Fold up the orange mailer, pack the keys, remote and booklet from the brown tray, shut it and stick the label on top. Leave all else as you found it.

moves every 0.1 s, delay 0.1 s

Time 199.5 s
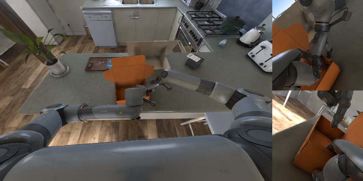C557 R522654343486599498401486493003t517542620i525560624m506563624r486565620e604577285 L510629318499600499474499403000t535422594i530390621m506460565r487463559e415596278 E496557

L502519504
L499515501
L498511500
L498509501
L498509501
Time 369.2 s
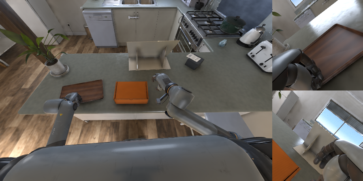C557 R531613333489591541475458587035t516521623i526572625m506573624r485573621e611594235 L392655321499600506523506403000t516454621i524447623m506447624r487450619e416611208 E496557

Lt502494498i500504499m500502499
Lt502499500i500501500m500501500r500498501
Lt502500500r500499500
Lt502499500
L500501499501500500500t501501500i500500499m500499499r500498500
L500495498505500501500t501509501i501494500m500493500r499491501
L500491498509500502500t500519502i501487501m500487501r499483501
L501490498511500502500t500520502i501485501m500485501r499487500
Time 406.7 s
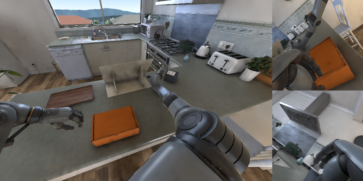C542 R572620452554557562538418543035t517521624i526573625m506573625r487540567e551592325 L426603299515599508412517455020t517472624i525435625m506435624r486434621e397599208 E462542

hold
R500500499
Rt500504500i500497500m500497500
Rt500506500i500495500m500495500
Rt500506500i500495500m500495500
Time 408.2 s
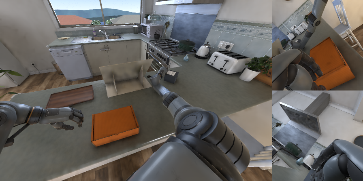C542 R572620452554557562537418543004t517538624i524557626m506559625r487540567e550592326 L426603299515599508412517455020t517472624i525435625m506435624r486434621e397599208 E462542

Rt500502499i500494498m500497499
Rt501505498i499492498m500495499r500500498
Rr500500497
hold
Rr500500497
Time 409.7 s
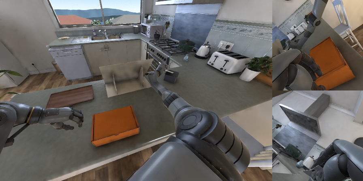C542 R566612452554557562538418543000t516541623i524553625m506555624r487542559e551592325 L427603299515599508412517455020t517472624i525435625m506435624r486434621e397599208 E462542

R485474486
R486472479t503511496i499493498r500500499
R488472475r500500499
R489474475
R493483484
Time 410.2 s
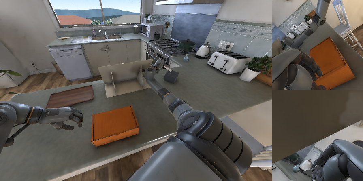C542 R558597442554557562537418543000t517541623i524553625m506555624r486543557e557598319 L426603299515599508412517455020t517472624i525435625m506435624r486434621e397599208 E462542

hold
hold
hold
R508500483
R516500465
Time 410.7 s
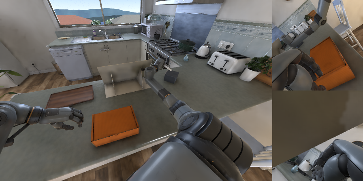C542 R558594438554557562537418543000t517541623i524553625m506555624r486543557e559599317 L426603298515599508412517455020t517472624i525435625m506435624r486434621e397599208 E462542

R520500459
R520499458500499500500
R512501457500495500500e534508460
R502501456500490500500e536505456
R491501460500485500500
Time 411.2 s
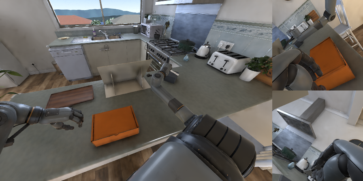C542 R566595416550557565535418545000t517541623i524553625m506555624r486543557e575606299 L426603299515599508412517455020t517472624i525435625m506435624r486434621e397599208 E462542

R484501466500482500500
R480501471500481500500
R479502474500481500500
R479502475500481500500e522488470
R479502475499481500500e521485472
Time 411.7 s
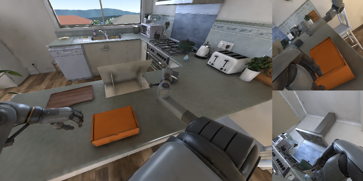C542 R556595399526557578518418554000t517541623i524553625m506555624r486543557e590605278 L426603299515599508412517455020t517472624i525435625m506435624r486434621e397599208 E462542

R479502474499481500500e518486472
R479502474500481500500e515487472
R479501475500481501500e513487473
R479501475500481501500e509489474
R479502475500480500500e505493474
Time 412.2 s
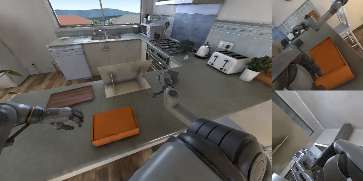C542 R543596385497558582498418558000t517541623i524553625m506555624r486543557e599598263 L426603299515599508412517455020t517472624i525435625m506435624r486434621e397599208 E462542

R479502475500480500500t503512495i499493497m500497499e500498475
R478501475500481500500
R478501474500481500500
R478501473500480500500
R478502473500480500500
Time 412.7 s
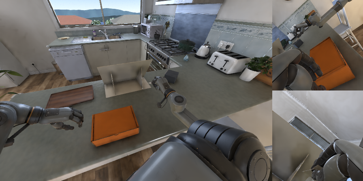C542 R530596371469558576477418553000t517541623i524553625m506555624r486543557e597598249 L426603299515599508412517455020t517472624i525435625m506435624r486434621e397599208 E462542

R477502473500481500500
R476501473499481501500
R476502471499480501500
R476502471500480500500
R475502470500480500500e498501498
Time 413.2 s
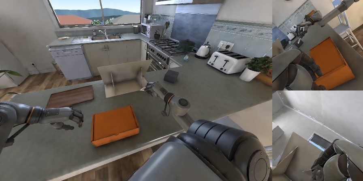C542 R517597355444558559460418542000t517541623i524553625m506555624r486543557e588605240 L426603299515599508412517455020t517472624i525435625m506435624r486434621e397599208 E462542

R475502470499481500500e501500501
R474502470499481500500e504498504
R474502469500480500500e506497507
R475502469500480500500e506498510
R474502470500480500500e506500515
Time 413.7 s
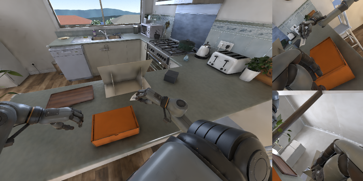C542 R502598337427558536448419525000t517541623i524553625m506555624r486543557e589604240 L426603299515599508412517455020t517472624i525435625m506435624r486434621e397599208 E462542

R474502470499481500500e506500517
R474502470499481499500e506500519
R474501469500481500500
R474501470500481500500
R474502470500481500500
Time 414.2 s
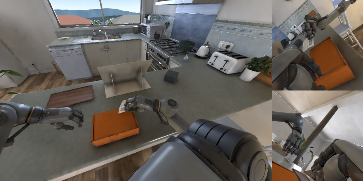C542 R487599319419558507442419505000t517541623i524553625m506555624r486543557e592604248 L426603299515599508412517455020t517472624i525435625m506435624r486434621e397599208 E462542

R475505472500482499500
R482513479499486500500
R490520488499492500500
R496523494500497500500
R499521498e493506494
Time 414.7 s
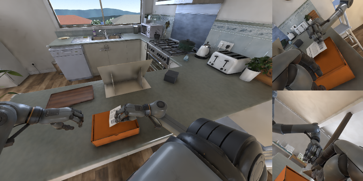C542 R478606307420559487442419491000t517541623i524553625m506555624r486543557e591607259 L426603299515599508412517455020t517472624i525435625m506435624r486434621e397599208 E462542

R500512500
R500504500
R500501500
hold
hold
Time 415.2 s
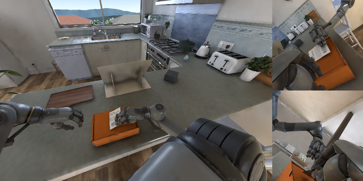C542 R478610307420559487442419491000t517541623i524553625m506555624r486543557e589608257 L426603299515599508412517455020t517472624i525435625m506435624r486434621e397599208 E462542

hold
R500499500
hold
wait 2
L518500510
L535499520
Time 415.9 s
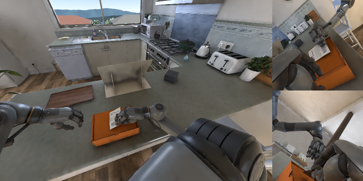C542 R478610307420559487442419491000t517541623i524553625m506555624r486543557e589608257 L426603299515599508412517455020t517472624i525435625m506435624r486434621e397599208 E462542

L542499524
L542499524
L542499524
L541500522
L539505520
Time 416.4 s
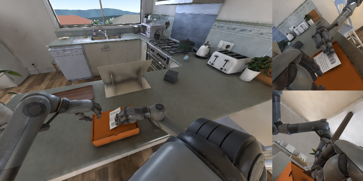C542 R478610307420559487442419491000t517541623i524553625m506555624r486543557e589608257 L448602311515599507412517455020t517472624i525435625m506435624r486434621e401599222 E462542

L536511517501499499500
Rt504512495m500497499 L528516512
L518520506
R499500500 L508519502
R499501501 L502517500
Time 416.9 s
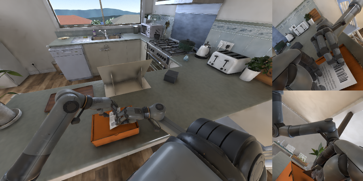C542 R477610307420559487442419491000t517541622i524553625m506555624r486543557e589608257 L464609319515599507413517454020t517472624i525435625m506435624r486434621e408601230 E462542

R499501502 L501516500
R500501503 L501515500
Rt502512496m500497498 L501514499
hold
R500499501 L500511500t499504501i500498501
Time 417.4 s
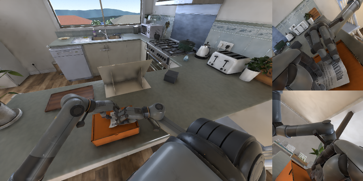C542 R477611308420559487442419491000t519540623i524555625m506552623r486543557e589608258 L465614320516598509413518454017t517469623i525436624m506435624r486434621e409603229 E462542

hold
Rt500510496i499493497 L500510500499501501500t499505501
R500498501t500503499i500498499 L501511501496501507500t499506502i500497501
Rt500499500i500501500m500501500 L502512502493500512500t499507502i500497501
R500497501i500502500m500502500 L501511501495499510500i500496501
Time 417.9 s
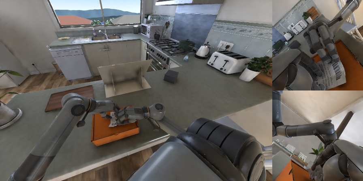C542 R477611308420559487442419491000t519537624i524554625m506551622r486543557e589609258 L466615320512599506412514455016t517468623i525437624m506435624r486434621e409601231 E462542

R500496500t501502499i500503500m500503500 Lt500507501
R499496500t502502499i500503500m500503500 L498510500499500501500t500507501i501494501
R499496500t502500499i501507500m500507501r500499502 Lt500508501
R501495500t501500498i501507500m500508502r500499505 Lt500508502i501493502
R503493499t501501498r500497506
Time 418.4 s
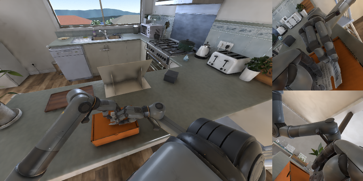C542 R477609308420559487442419490011t517529625i525559625m506555622r486543557e589608259 L466615320504600502411504454017t516469623i525437624m506435624r486434621e409599234 E462542

R504492499t501503498i500502500m500504502r500498506 Lt500509502i501493502
R504492499t501506498r500499505 Lt499510502i501493502
R504492499t502508498 Lt499511502i501493502
R505491499t502510497m500501500r500500502 Lt499512502
R505490499t503511497 Lt498512502i501493501
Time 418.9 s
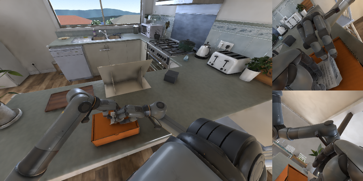C542 R478606307420559487442419490023t515524624i525564625m506562624r487540565e590607258 L466615320504600502411504454017t518469623i525436625m506435624r486434621e409598234 E462542

R504490500r500500501 Lt499507501i500497500
R504490500t501504500 Lt499505501i500502499
R503489501 Li500505499
R502493501t500501501 Lt500504501i500505499
Rt501502500 Lt500503500i500505499
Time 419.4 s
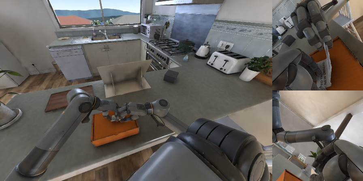C542 R480600307420559487442419491015t517531623i525564625m506563624r487540567e592605259 L466615320503600502411504454025t516475624i526431625m506435624r486434621e408598234 E462542

Rt501503500 Lt500502500i500505499
Lt500501500
hold
Rt500502500 Lt500501500
Rt500501500
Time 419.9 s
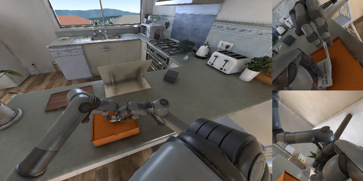C542 R481599307420559487442419490015t517531623i525564625m506563624r487540567e593605259 L466615320503600502411504454022t516474624i525436624m506435624r486434621e409598234 E462542

L497504501t501500501i500501501
L495494502
R498503502t501500500 L494484504t500500501
R497508501t500499500 L495477504t500498500i500499500
R496512500 L497482502t500498499
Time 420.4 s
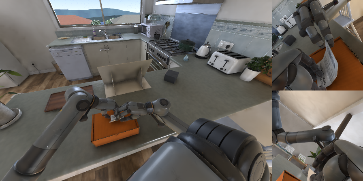C542 R481600307420559487442419491015t517532624i525564625m506563624r487540567e593605258 L465612320503600501411503454021t517474624i525437625m506435624r486434621e408597235 E462542

R496513501 L499492500
R496513502t500499500
R496513502e494505499 L500500500i500499500
R496512501t500499500e493505499
R496512501t499499500e494504500
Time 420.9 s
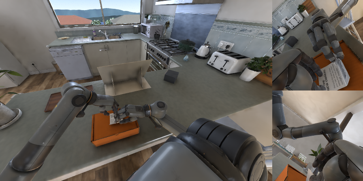C542 R478607307420559487442419491017t517530624i525564625m506563624r487540567e590607258 L464607321503600502411504454020t517472624i525435625m506435624r486434621e407595236 E462542

R497509500e496503501
Re498501501
hold
R500501501t499497500
hold
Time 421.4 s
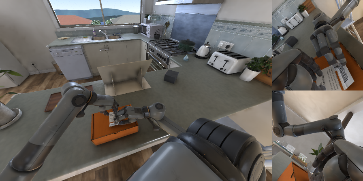C542 R477610308420559487442419491016t517531623i525564625m506563624r487540567e589608258 L464607321503600502411504454020t517472624i525435625m506435624r486434621e407595236 E462542

hold
Rt499497501 L506508499e505507498
L512516497500499500500
L510518498
Rt498497501 L505515499
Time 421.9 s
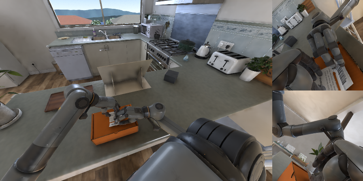C542 R477610308420559487442419491017t517530623i525564625m506563624r487540567e589608258 L466611320503600501412504454020t517472624i525435625m506435624r486434621e409597236 E462542

L501515499
L499514500
L500511500
L500511501
R500498503t500500499
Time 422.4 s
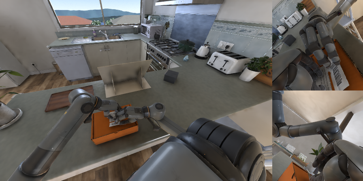C542 R477610308420559487442419490019t516528624i525564625m506563624r487540567e589608259 L468615321503600502412504453019t517470623i525435625m506435624r486434621e410599235 E462542

R500495503 Lt500501501
R500493502t501501499
R500491501
R501490501t502506499 Lt499502501
R502489500t503509499
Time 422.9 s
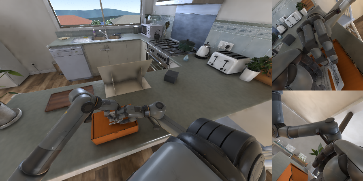C542 R477608308420559488442419491024t514523624i525564625m506563624r487540567e590608260 L468615320502600502412503453019t518470623i525435625m506435624r486434621e410599235 E462542

R504487500t504512499
R505485499t505515498 Lt497503502
R504484499t505518497 Lt496505502
R504483499t506522496 Lt495507502
R505482498500499500500t506525495 Lt494510502
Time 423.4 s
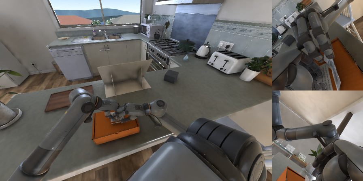C542 R478603308420559487442419491030t514517625i525564625m506563624r487540567e591607260 L468615320503600502412503453014t520466623i525435625m506435624r486434621e410599235 E462542

R505486499t505520495 Lt496510502
R504487500 Lt498509501
R504488500t499499500e502498498 Lt499509501
R502493501t497491503 Lt499510501
Rt497489503 Lt500510502
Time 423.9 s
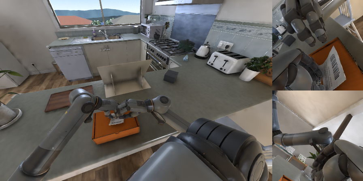C542 R481595307420559487442419490005t520542620i525564625m506563624r487540567e593604261 L468615320503600502412503453018t515469623i525435625m506435624r486434621e410599235 E462542

hold
Lt501510502
hold
Lt501511502
R498501502
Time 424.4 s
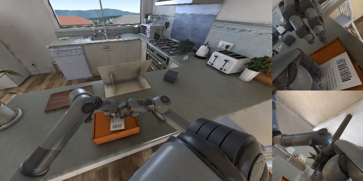C542 R481595307420559487442419490016t517531623i525564625m506563624r487540567e593604261 L468615321503600502412503453018t516470623i525435625m506435624r486434621e410599235 E462542

R497501502
R498501502 Lt501511502
Lt501512502
hold
Lt501512502
R505499502t500494500i500505499m500505500 Lt502518501i500495500m500495500r500495500
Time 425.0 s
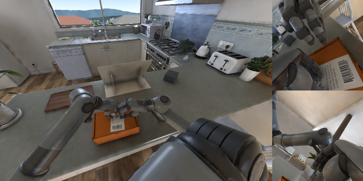C542 R481595308420559487442419490016t517531623i525564625m506563624r487540567e593605261 L468615321503600502412503453019t516470623i525435625m506435624r486434621e410599235 E462542

R519495502t500489500i501510499m500511500 Lt502523500i501492499m500492500r499492500
R532493504t500484500i501515499m500516500 Lt502524500i501493500
R538492509t500482500i502517500m500518500 L497511498t502525501
R539491514m500512500 L496505497t501522501
R540491517 L496492497
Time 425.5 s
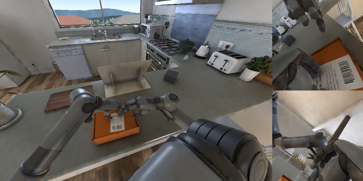C542 R493592310420559487442419490046t517516623i526578624m506579624r487540567e596600255 L468615321503600502412503453035t518479622i526427625m506427624r485427621e409599235 E462542

R540492519e505493497 L499484492t500512500
R542491520 L506485481500501500500t499493501
R543491519 L511493471t498485500
R543491518 L511497468500502501500t499484500
R534493515 L509502473
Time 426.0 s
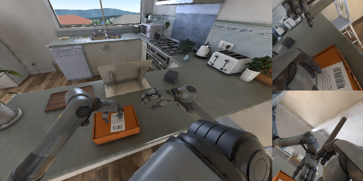C542 R516587319420559487442419490060t517508623i527584624m506585624r487540567e601595253 L470610312502600502411503454046t517490624i526427625m506427624r485427621e408599232 E462542

R517497508 L505509483499501500500
L502515492
R499500501 L501517497
L500509499
L500491501
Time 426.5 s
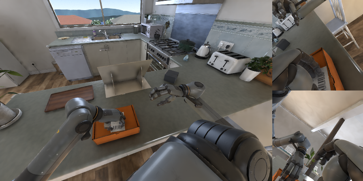C542 R526585323420559487442419490060t517508623i527585624m506585624r487540567e602593255 L473615304502600501410502456036t517480624i526427625m506427624r485427621e408603225 E462542

L499482508
L497486518
L495495525
L495499528
L496503524
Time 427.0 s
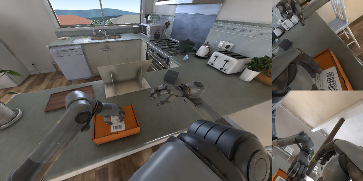C542 R525585323420559487442419490060t517508623i527585624m506585624r487540567e602593255 L472610311502600501410502456036t517480624i526427625m506427624r485427621e408599232 E462542

L498510514
L499514506
L500515502
L500512500
L499508499
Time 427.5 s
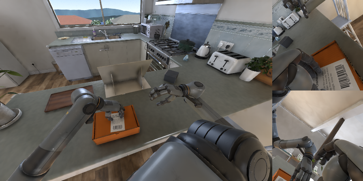C542 R525585323420559487442419490060t517508623i527585624m506585624r487540567e602593255 L471615318502600501410502456036t517480624i526427625m506427624r485427621e410599235 E462542

hold
hold
hold
L499494500t500507501i501494500m500494501r499494500e502501501
L498480499t500514500i501489500m500488500r499489500
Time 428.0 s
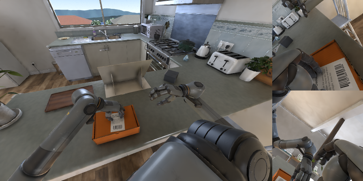C542 R525585323420559487442419490060t517508623i527585624m506585624r487540567e602593255 L471615318501600501410501456036t517479623i526427625m506427624r485427621e410598235 E462542

L490469497501500498500t500518500i501484500m500484500r499485500
L478468493501500498500t500512500
L465475488501500497500
L455482485502500496500t500501500
L450485485502500496500r500499500
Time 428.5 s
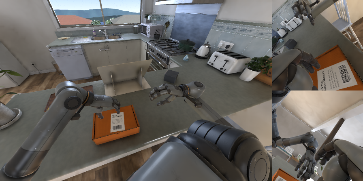C542 R525585323420559487442419490060t517508623i527585624m506585624r487540567e602593255 L462602315504600502411505456070t517497624i527411625m506411624r484411621e405596233 E462542

L450485485501500496500
L451485485501501496500
L451486485502501496500
L450486485501500496500e491497483
L453486486501500497500
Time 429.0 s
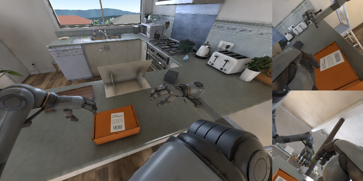C542 R525585323420559487442419490060t517508623i527585624m506585624r487540567e602593255 L435594307512599507411514457070t517497624i527410625m506410624r484410621e397595220 E462542

L471492491501500498500
L490498497
hold
hold
hold
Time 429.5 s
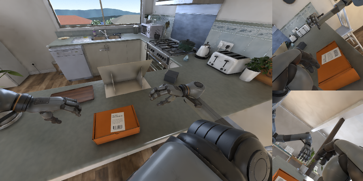C542 R525585323420559487442419490060t517508623i527585624m506585624r487540567e602593255 L422590303516598508412518457070t517497624i527410625m506410624r484410621e395594216 E462542

hold
hold
L500500499
hold
hold
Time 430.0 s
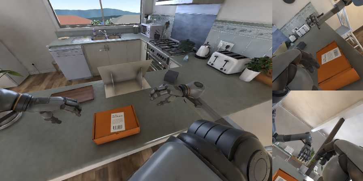C542 R525585323420559487442419490060t517508623i527585624m506585624r487540567e602593255 L422590303516598508412518457070t517497624i527410625m506410624r484410621e395594216 E462542

hold
hold
hold
hold
hold
